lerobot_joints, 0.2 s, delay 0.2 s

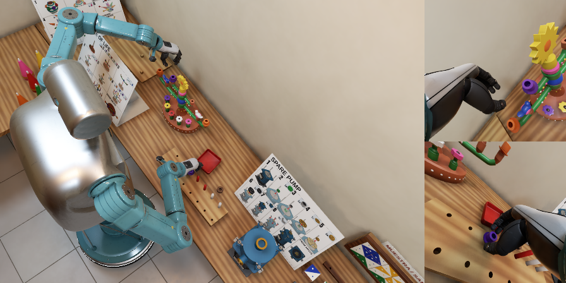R joints 31 33 -75 109 -8 -73 80, 404 -113 45, 11 0 -99, 99 0 11, 35, tips 15 22 125, 22 72 126, 4 72 126. L joints 87 64 -91 102 63 -52 41, 541 320 262, 0 -1 -100, -99 12 0, 29, tips 15 -25 124, 21 -69 126, 4 -69 125. Torso joints 374. Base. Camera 50 -596 1532, 31 34 -89, 85 -53 10
{"right_j1.pos": 30.9, "right_j2.pos": 33.2, "right_j3.pos": -74.6, "right_j4.pos": 108.8, "right_j5.pos": -8.3, "right_j6.pos": -72.9, "right_j7.pos": 79.8, "right_grip.pos": 37, "right_thumb_x.pos": 14.9, "right_thumb_y.pos": 21.7, "right_thumb_z.pos": 124.7, "right_index_x.pos": 21.6, "right_index_y.pos": 72.2, "right_index_z.pos": 125.8, "right_middle_x.pos": 4.2, "right_middle_y.pos": 71.8, "right_middle_z.pos": 125.9, "left_j1.pos": 87.2, "left_j2.pos": 63.9, "left_j3.pos": -91.3, "left_j4.pos": 101.9, "left_j5.pos": 62.6, "left_j6.pos": -52.1, "left_j7.pos": 40.6, "left_grip.pos": 30, "left_thumb_x.pos": 15.1, "left_thumb_y.pos": -25.0, "left_thumb_z.pos": 123.9, "left_index_x.pos": 21.1, "left_index_y.pos": -68.8, "left_index_z.pos": 125.9, "left_middle_x.pos": 3.6, "left_middle_y.pos": -69.0, "left_middle_z.pos": 125.1, "t1.pos": 374.5, "forward.pos": 0.0, "left.pos": 0.0, "turn_left.pos": 0.0}

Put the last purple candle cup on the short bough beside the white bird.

{"right_j1.pos": 30.9, "right_j2.pos": 33.2, "right_j3.pos": -74.6, "right_j4.pos": 108.9, "right_j5.pos": -8.3, "right_j6.pos": -72.9, "right_j7.pos": 79.8, "right_grip.pos": 17, "right_thumb_x.pos": 15.0, "right_thumb_y.pos": 32.3, "right_thumb_z.pos": 123.7, "right_index_x.pos": 20.9, "right_index_y.pos": 60.9, "right_index_z.pos": 124.9, "right_middle_x.pos": 4.3, "right_middle_y.pos": 60.6, "right_middle_z.pos": 125.0, "left_j1.pos": 87.2, "left_j2.pos": 63.9, "left_j3.pos": -91.3, "left_j4.pos": 101.9, "left_j5.pos": 62.6, "left_j6.pos": -52.1, "left_j7.pos": 40.6, "left_grip.pos": 30, "left_thumb_x.pos": 15.0, "left_thumb_y.pos": -24.9, "left_thumb_z.pos": 123.8, "left_index_x.pos": 21.1, "left_index_y.pos": -68.8, "left_index_z.pos": 125.9, "left_middle_x.pos": 3.6, "left_middle_y.pos": -68.6, "left_middle_z.pos": 125.1, "t1.pos": 374.5, "forward.pos": 0.0, "left.pos": 0.0, "turn_left.pos": 0.0}
